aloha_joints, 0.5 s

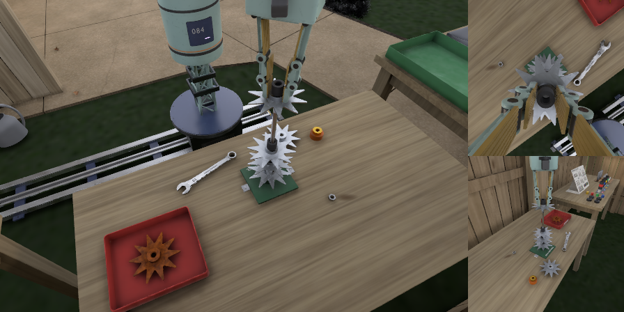R joints 4 44 74 0 62 -137, 950 -63 366, 0 1 -100, -73 -68 0, 33. Torso joints 164. Camera 1362 -327 741, -58 21 -79, 39 92 -4
[0.071, 0.776, 1.283, 0.007, 1.087, -2.391, 0.19, 0.164]

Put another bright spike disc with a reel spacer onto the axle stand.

[0.068, 0.793, 1.310, -0.001, 1.040, -2.367, 0.14, 0.164]
